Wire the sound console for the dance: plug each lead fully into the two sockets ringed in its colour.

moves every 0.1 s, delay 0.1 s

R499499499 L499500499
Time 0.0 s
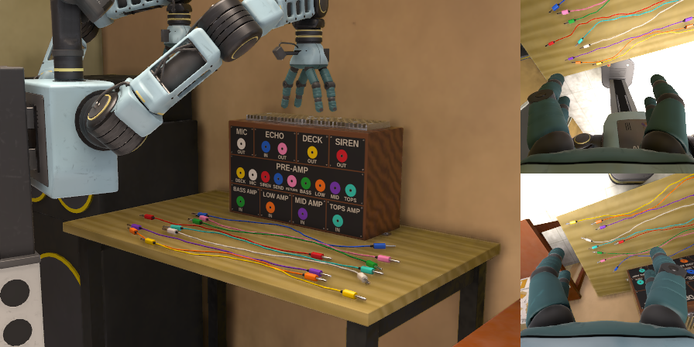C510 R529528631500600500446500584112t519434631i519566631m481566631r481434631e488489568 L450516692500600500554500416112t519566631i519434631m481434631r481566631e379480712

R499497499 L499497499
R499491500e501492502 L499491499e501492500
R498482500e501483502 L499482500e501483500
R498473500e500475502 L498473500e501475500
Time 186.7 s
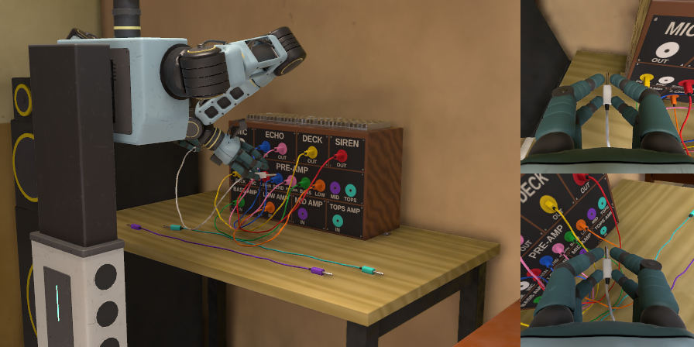C510 R500576697578557525508530405006t519489631i519511631m481513632r481487631e514499663 L452569772541554573586504448006t518511631i519489631m481487631r481513631e369497752

R458487552505477501500 Lm500511496
R458486552505477501500m500489495e482498510
R459486552504477502500m500488495r500512496e484499508
R463487551504478502500e488500506 Lr500488496
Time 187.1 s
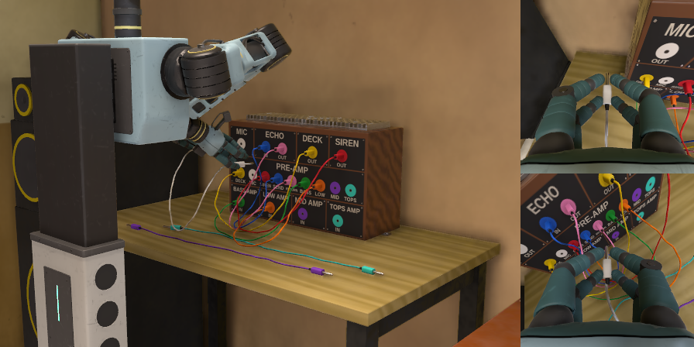C510 R485571716569556547532535412006t519489631i519511631m481513632r481487631e506497668 L452568772541555573586504448006t518511631i519489631m481487631r481513631e368497752

R475491551504481502500r500512495
R490496550504484501500m500488495r500513495 Lm500512495r500488495
R508502548503487500500
R521508546502489499500 Lm500513495r500488495
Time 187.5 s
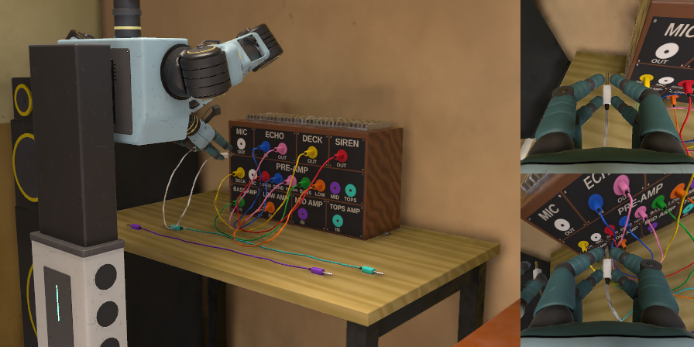C510 R475568734556555562550538422006t519489631i519511631m481513631r481487632e501497670 L452568772541554573586504448006t518511631i519489631m481487631r481512632e368497752

R527517540502488500500m500487495e517519495
R527525534503487500500r500513494e521526493
R524533526503486501500r500514494 Lr500487495
R520537519503487502500 Lm500514495
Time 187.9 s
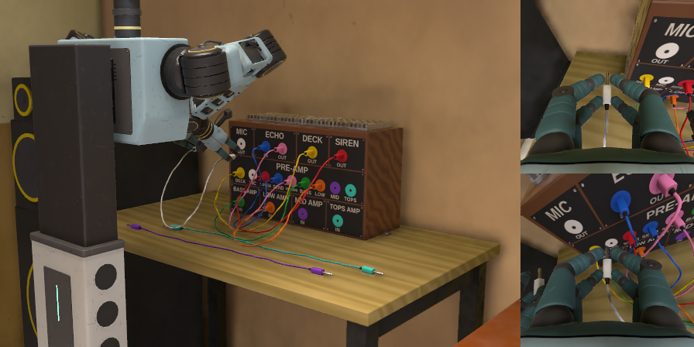C510 R481573749547553571560540430006t519489631i519511631m481512631r481487632e505502670 L452568772541555573586504448006t518511631i519489631m481487631r481512631e368497752

R514536513502490502500m500486494e511530495 Le501500500
R510531507501494501500r500514494e510531494 Lm500514494r500487494
R507522503 Lm500514494
R505514500
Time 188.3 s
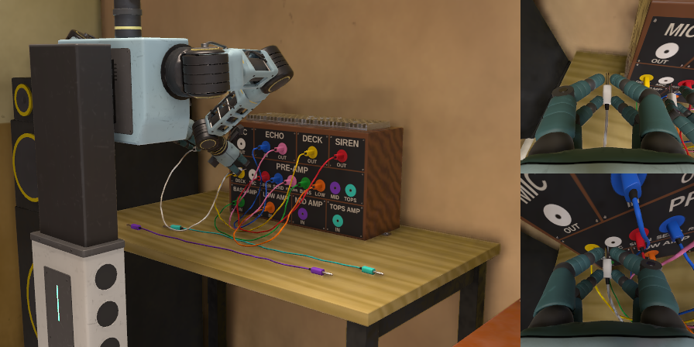C510 R485585755537552577567542439006t519489631i519511631m481513631r481488632e508511668 L452569772541555573586504448006t518511631i519489631m481487632r481512632e368497752

Rm500485494 Lm500515494r500486494
Rr500515493
Lm500515493
Rm500485493
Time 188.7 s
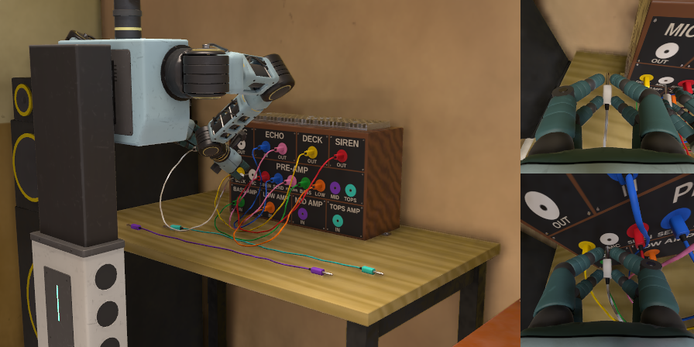C510 R487589756536552577568542440006t519489631i519511631m481513631r481488631e509515668 L452568772541555573586504448006t518511631i519489631m481488632r481512631e368498752

Rm500484493
Lm500515493
Rr500515493 Lr500485493
Lm500516493
R501499497 L501499497
Rm500483493r500516493 L502499497r500484493
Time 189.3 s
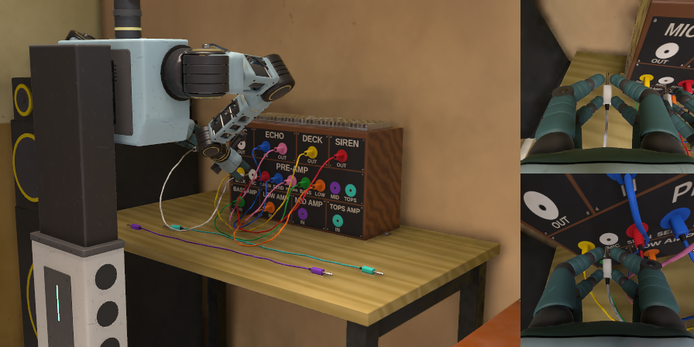C510 R487589756536552577568542440006t519489631i519511631m481513631r481488631e509515668 L452569772541555573586504448006t518511631i519489631m481488631r481512631e368498752

hold
hold
Rm500483492r500516492
Lm500517492
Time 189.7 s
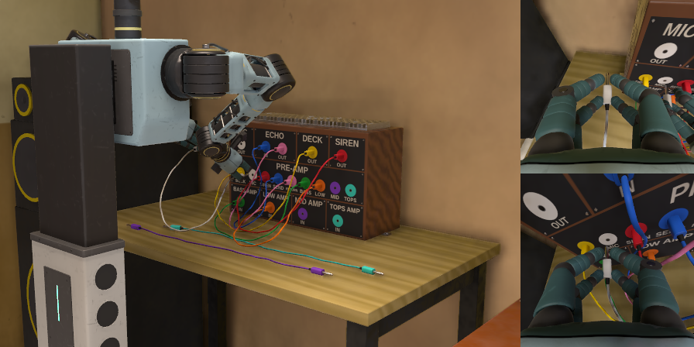C510 R487589755536552577568542440006t519489631i519511631m481512631r481488631e509515668 L452568772541555573586504448006t518511631i519489631m481488631r481512631e369497752

Rm500482492 Lr500483493
R501500499
R503501501 Lr500483492
R505502504r500517492
R507502506
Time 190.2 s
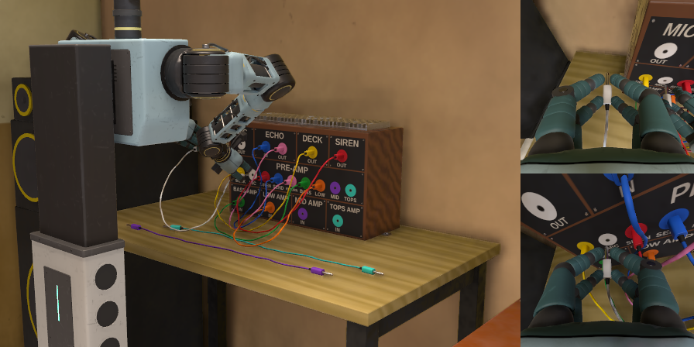C510 R487589756536552577568542440006t519489631i519511631m481512631r481488631e509515668 L452568772541555573586504448006t518511631i519489631m481488631r481512631e369497752

R509501508 Lr500482492
R509500508m500482492r500518492
R509498508502501498500m500481491 Lm500518492
R508497508505502496500e498514499
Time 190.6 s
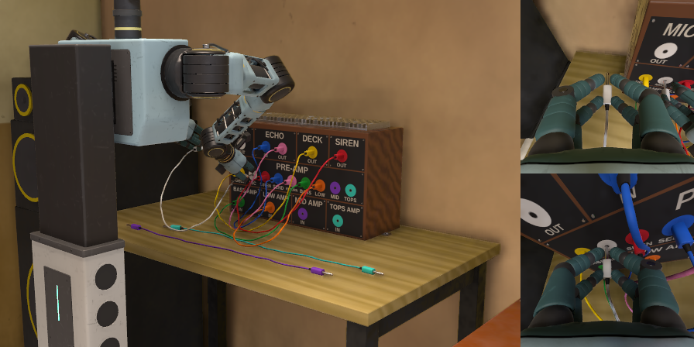C510 R490590759536552577568542440006t519489631i519511631m481512631r481488631e509516668 L452568772541555573586504448006t518511631i519489631m481488631r481512631e369497752

R507497507507503495500e498520498
R506498505507504495500e497522498
R505498503505503496500r500519492e497516499 Lm500518492
R504499502503502497500 Lm500518491r500481491
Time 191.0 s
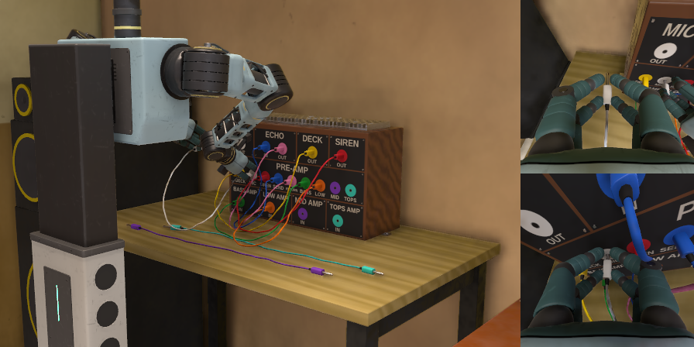C510 R492589761542545579568542440006t519489631i519511631m481512631r481488631e508521667 L452568772541554573586504448006t518511631i519489631m481488631r481512631e369497752

R502499501m500481491
hold
Lm500519491
Rr500520491
Rt500505500i500494500m500490496r500511496 Lr500480491
Rm500497499r500504499
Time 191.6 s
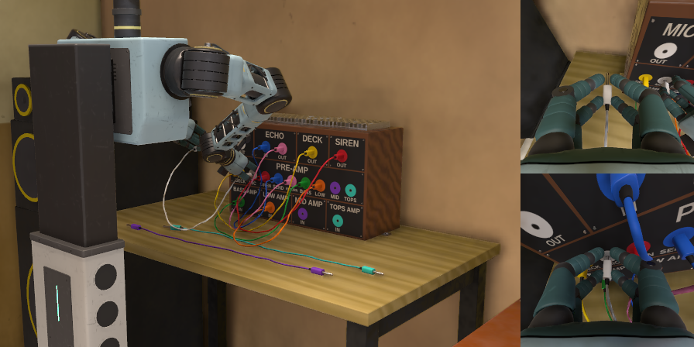C510 R493589762543543579568542440006t519489631i519511631m481512631r481488631e508523667 L452568772541554573586504448006t518511631i519489631m481488631r481512631e369497752

R501499499t500494500i500507500m500504500r500497500
R501499498501501499500t500490500m500505499r500495499
R499500497502501499500m500505499r500495499
R498500496503502498500m500503500
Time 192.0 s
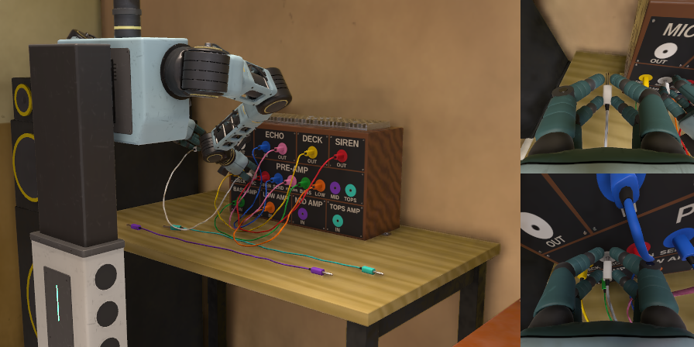C510 R493589762544543579568542440010t519486631i519513632m481515631r481485631e508523667 L452569772541555573586504448006t518511631i519489631m481488631r481512631e369497752

R497500495504502497500 Lr500479491
R497500495505503496500 Lm500520490r500479490
R496500495506503495500e493514500
R495501493506503495500e493516500
